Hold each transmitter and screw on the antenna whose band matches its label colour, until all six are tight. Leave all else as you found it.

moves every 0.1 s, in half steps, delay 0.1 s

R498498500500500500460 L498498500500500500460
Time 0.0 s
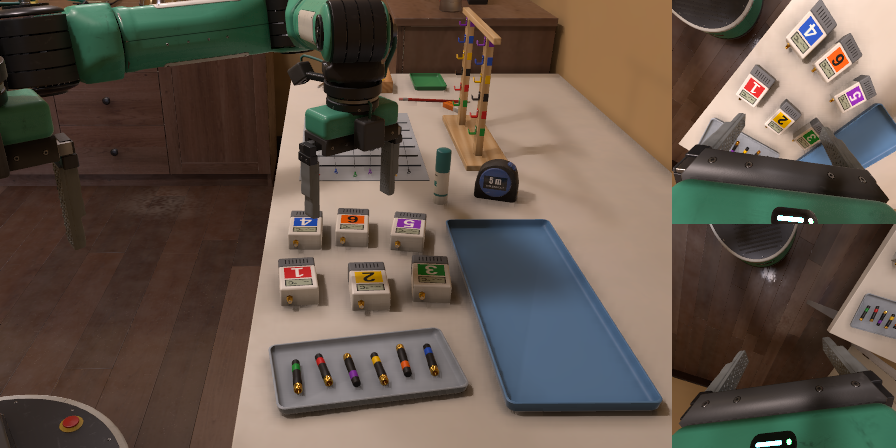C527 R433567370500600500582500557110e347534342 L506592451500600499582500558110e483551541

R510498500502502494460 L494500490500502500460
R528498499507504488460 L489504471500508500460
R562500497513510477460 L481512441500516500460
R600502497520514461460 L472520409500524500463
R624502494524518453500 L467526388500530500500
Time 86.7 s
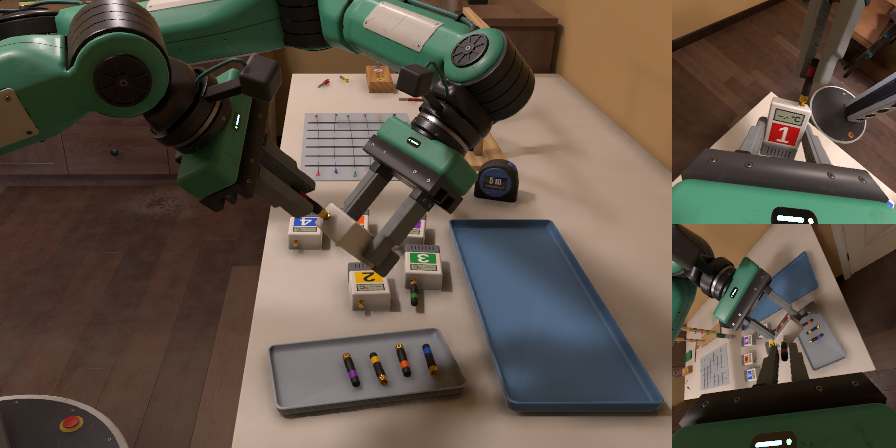C527 R493566399562571534501543409016e371552362 L504580402438570466447494585050e492539502

R496498502428418459500
R496498502428418461500
R496498500428418461500
R496498500428418459500
R496498500428418459500
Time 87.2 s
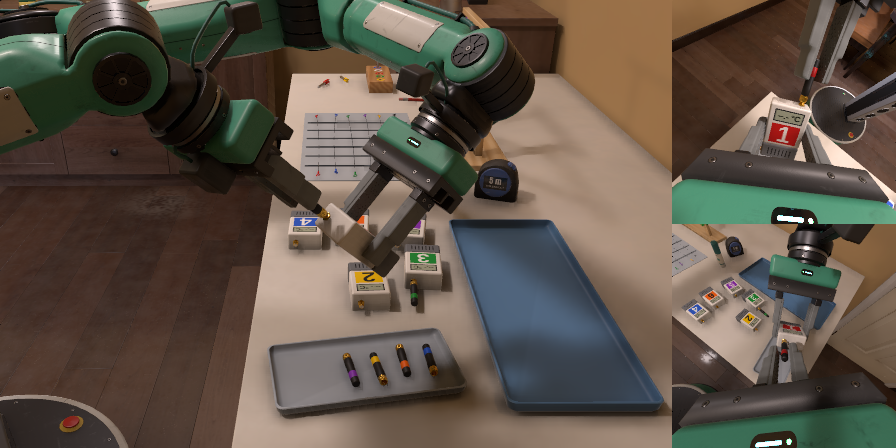C527 R493566399562571534571468437016e371552362 L504580402438570466447494585050e492539502

R498496502428418461500
R498496502428418461500
R496498502426418461500
R496498500426418461500
R496496500428416461500
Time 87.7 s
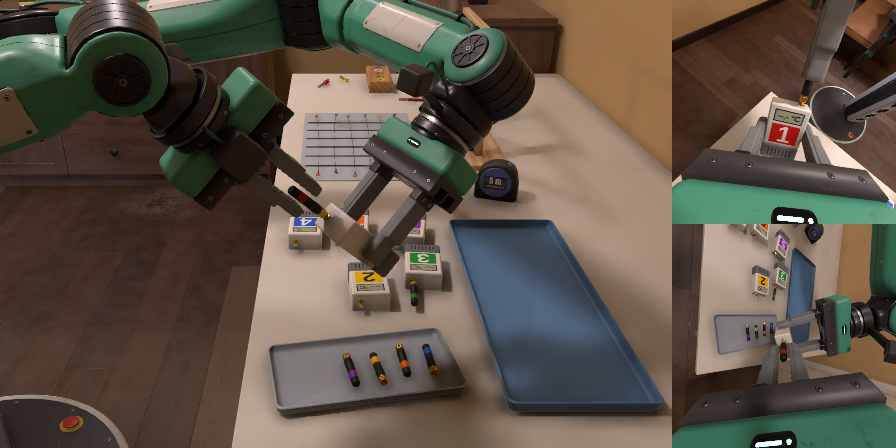C527 R493566399562571534561429536016e371552362 L504580402438570466447494585050e492539502

R496498502445436469484
R496498502475470485500
hold
hold
R498498502516520509500
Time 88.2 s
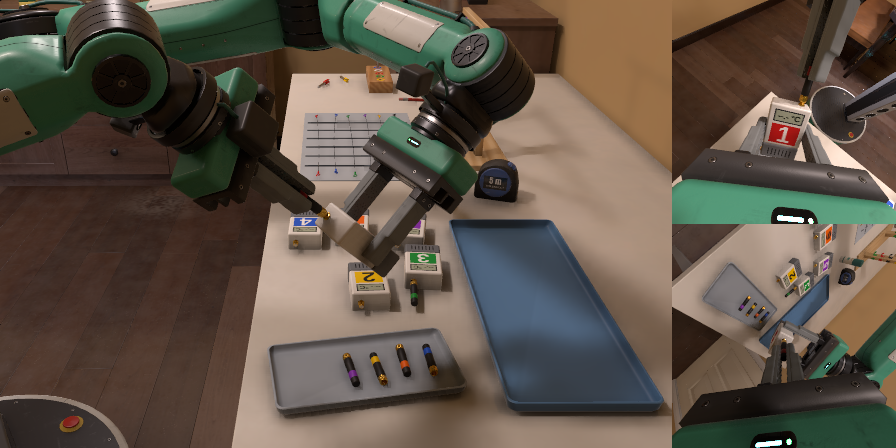C527 R493566399562571534519444581008e371552362 L504580402438570466447494585050e492539502

R498498502545552526500
R496498502566574535500
R496498502572582537500e506510504
R496498500572582539500
R496498502574582539500
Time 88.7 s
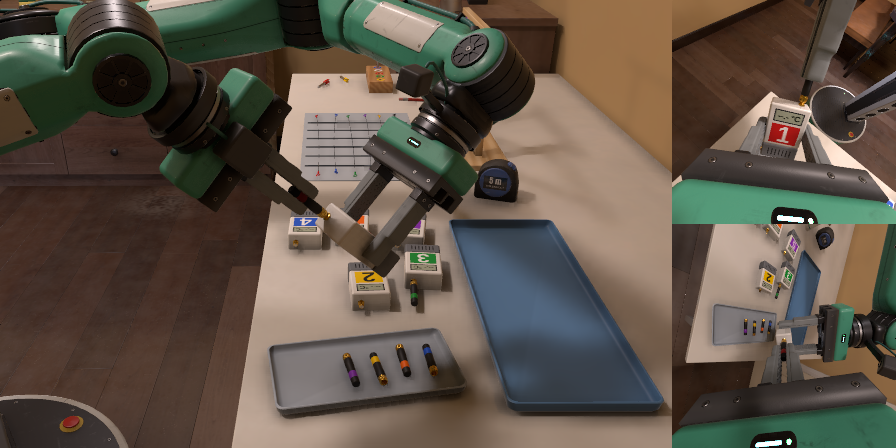C527 R493566399562571534564429530008e371553362 L504580402438571466447494585050e492539502

R498498502574582539500
R498496502572582539500
R496496502572582539500
R496498502572584537500
R496498502572584537500
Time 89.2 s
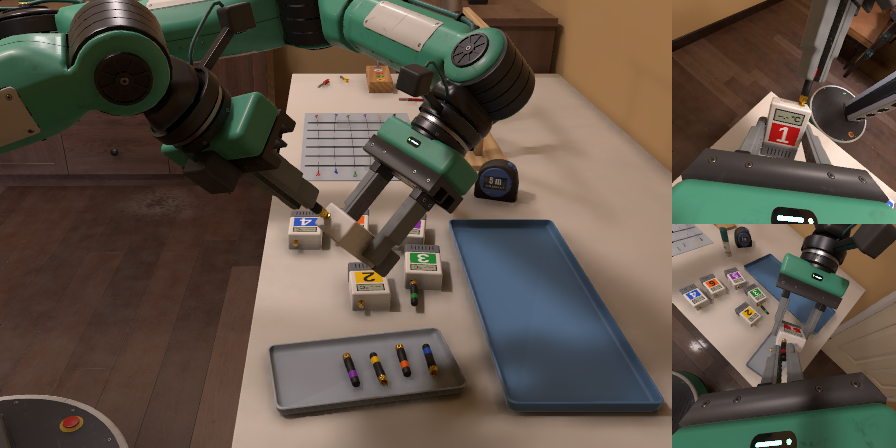C527 R493566399561571534569473433008e371552363 L504580402438571466448494585050e492539502

R498498502572582539500
R498498502572582539500
R498498502572584537500
R496496500572584537500
R496496500572582539500
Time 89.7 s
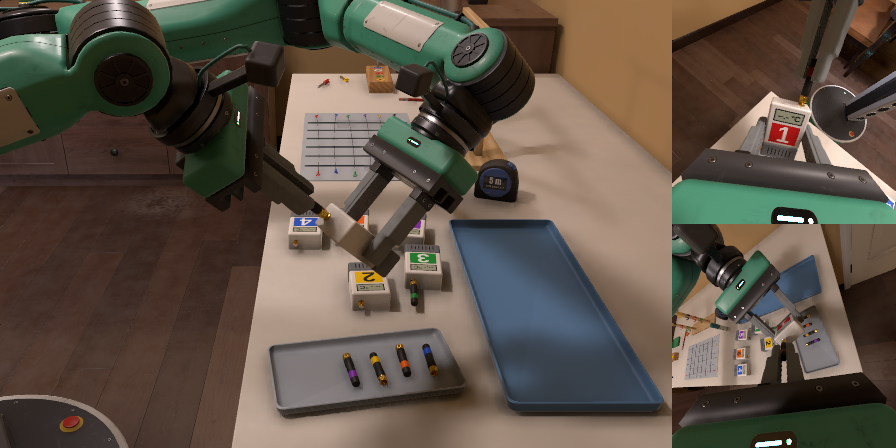C527 R494566399562571534495547412008e371552363 L504580402438571466448495585050e492539502

R496498502572582539500
R498498502572584539500e504508506
R498498502572582539500
R498498502572582539500
R496496502572584539500
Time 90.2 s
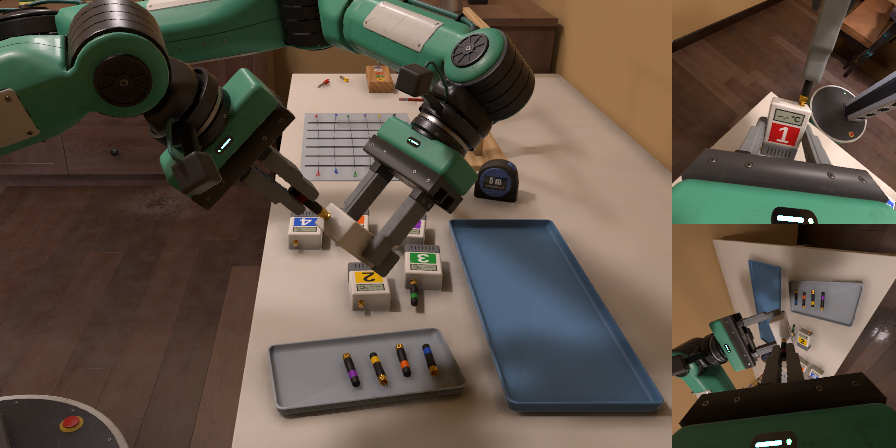C527 R494567399562571534427568491008e371553363 L504580402438571466448494585050e492539502

R496496502572584539500
R496498502572582539500
R498498502572582539500
R498498502555564531500
R496498502525530513500
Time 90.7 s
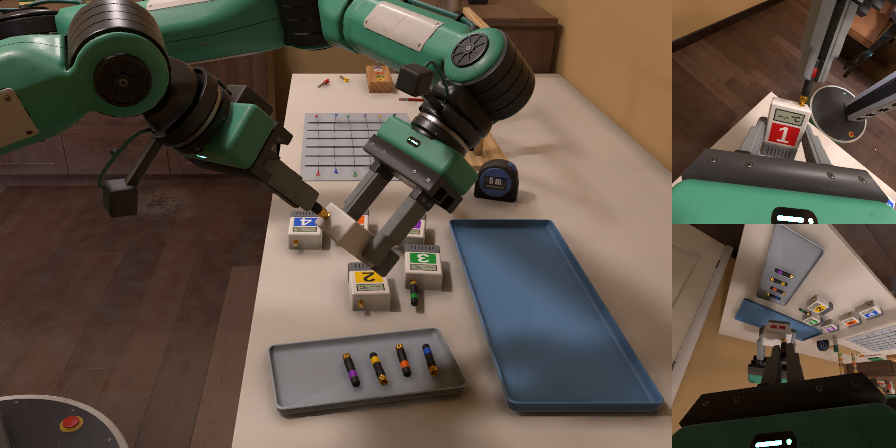C527 R493566399562571534442512581008e371552363 L504580402438570466448494585050e492539502

hold
hold
hold
R498498502500500500510
R498496502500500500508
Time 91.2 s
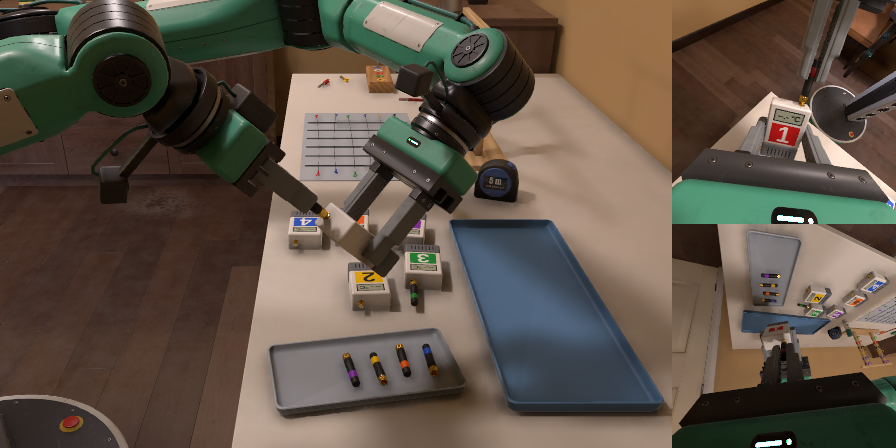C527 R493567399562571534453499588008e371552362 L504580402438570466448494585050e492539502

hold
hold
R496498498484482489500 L494496500
R496498500457450474500 L494494500
R496498500438430465500 L492490498
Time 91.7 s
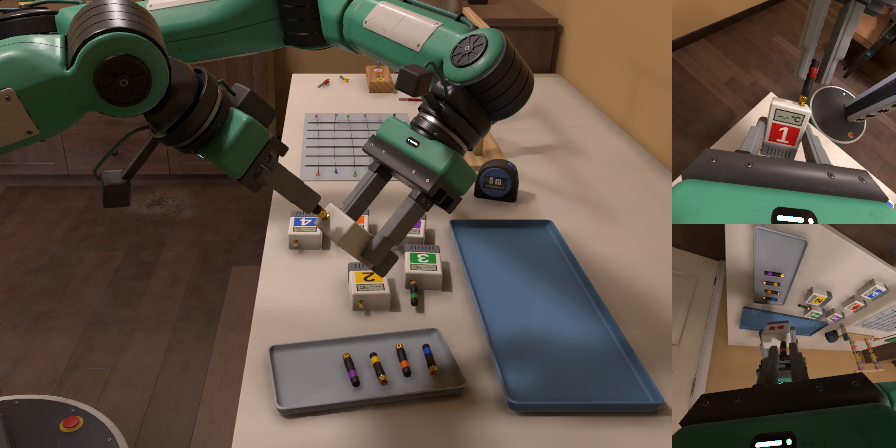C527 R494566399562571534443510582016e371552362 L504580401438570466447494585050e492539502

R496498502432424463500 L490490498
R496498502430422461500 L490490498
R496498500430422461500 L492490498
R496498500432422463500 L492488498
R498496500432422463500 L490488498
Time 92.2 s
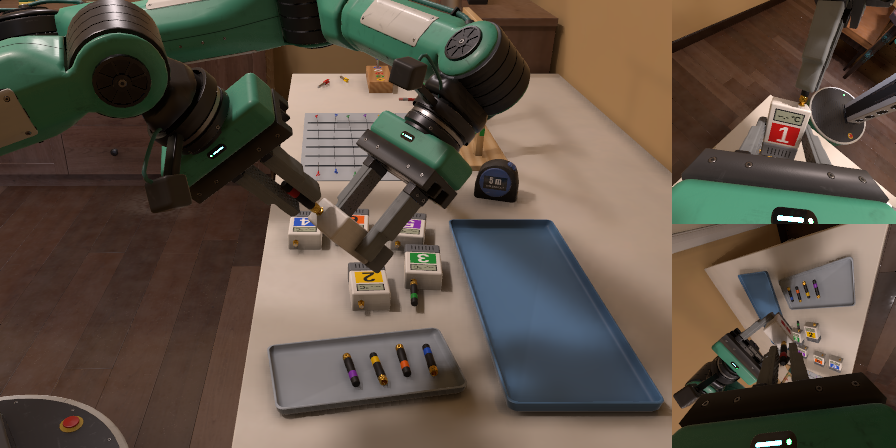C527 R493567399562571534425566501016e371552362 L502578401438570466447494585050e492538502

R498496502430422461500 L490490498
R496498502430422461500 L492492498
R496498500432422461500 L492492498
R496498500432422461500
R496498500430422463500
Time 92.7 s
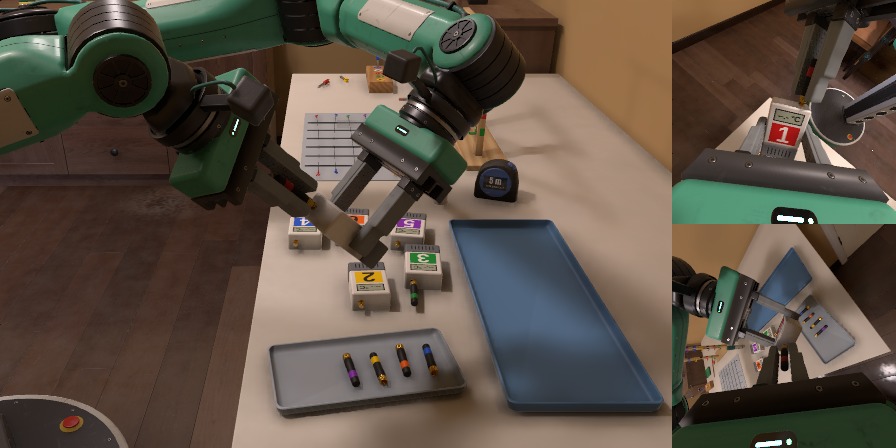C527 R494566399562570534483555418016e371552362 L501576400438570466447494585050e492538501

R496498502430422463500 L498498502
R498496502432422461500
R498496500432420461500
R496498500432422463500
R496498502432422463500
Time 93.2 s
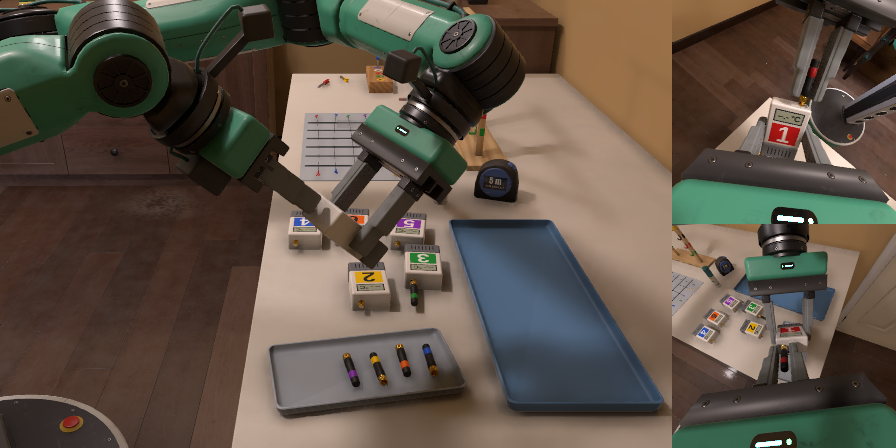C527 R494566399562571534559487420016e371552362 L501576400438570466447494585050e492538501

R496496502430422461500
R496496500430422461500
R496498500432422463500
R496498500432422463500
R496498502432422461500
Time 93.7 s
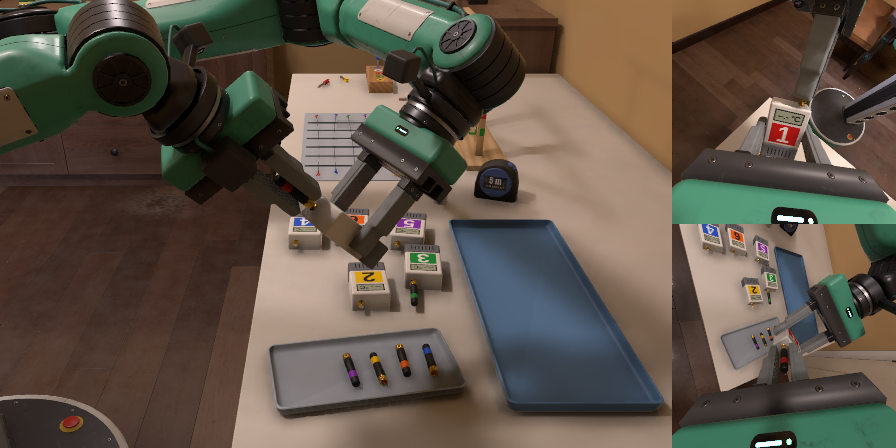C527 R493566399562571534574433505016e371552362 L501576400438570466447494585050e492538501

R496498502432422461500
R498498500430422463500
R498498500430422463500
R496496502447438472484
R496496502475470487500
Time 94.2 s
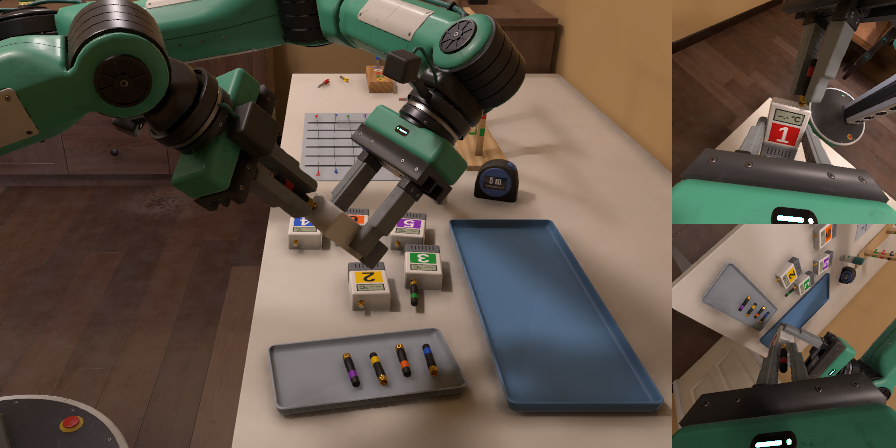C527 R494567399562571534514447584016e371552362 L501576400438570466447494585050e492538501

hold
R496498502
R496498502516520509500
R496498502545552524500e506510506
R496498500564572535500
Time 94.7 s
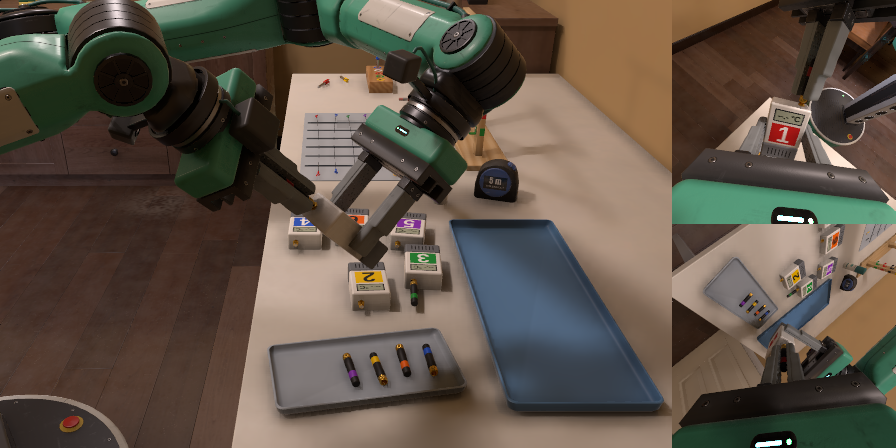C527 R493566399562571534519445581009e371552363 L501576400437570466448494585050e492538501

R498498500570578537500
R498498502570580537500
R496496502570580537500
R496496502570580537500
R496498502570580537500
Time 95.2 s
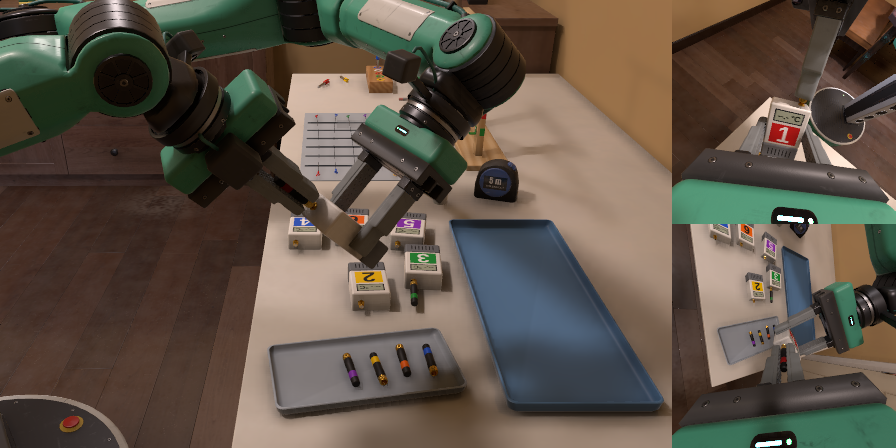C527 R493566399562571534576435497009e371553363 L501576400438571466447494585050e492538501

R498498502570580537500
R498498502570580537500
R496496502570580537500
R496496502570580537500
R498496500570580537500
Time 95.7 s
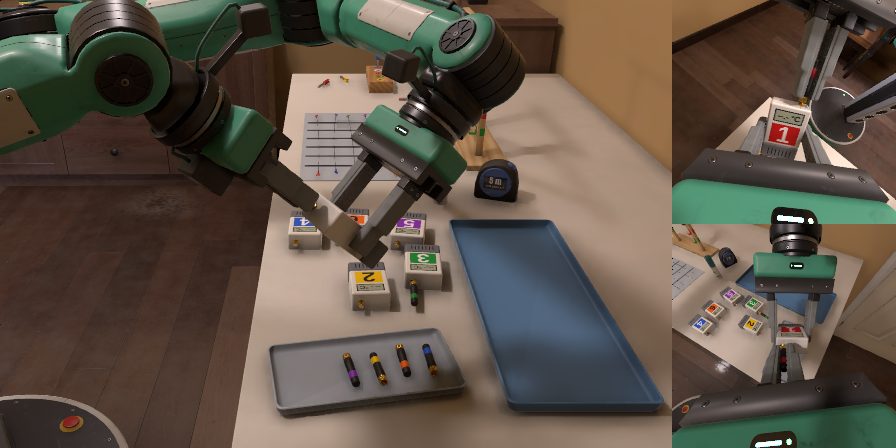C527 R493567399561571534553495416009e371552363 L501576400438571466448494585050e492538501

R498498502570580537500
R498498502568580537500
R496498502568580537500
R496496500570582537500
R496496500570582537500e506506504
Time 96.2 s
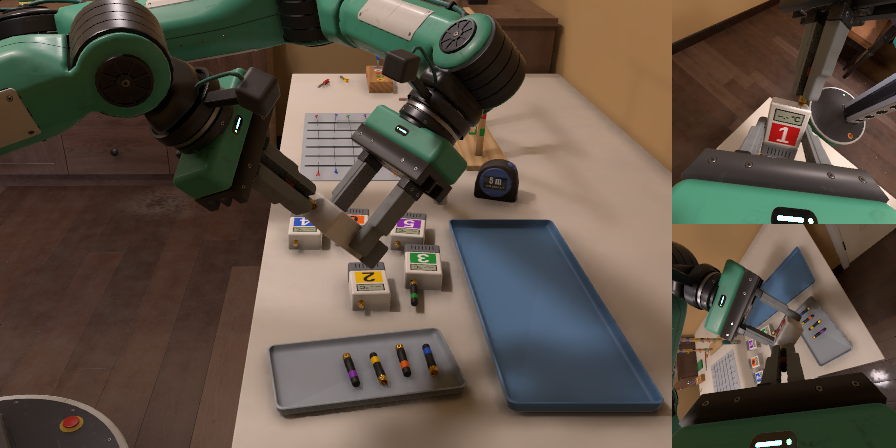C527 R493567399561571535474560424009e371552363 L501576400438571466448495585050e492538501

R498498500568580537500
R498498502568580537500
R498496502568582537500
R496496500568582537500
R496498500570580537500
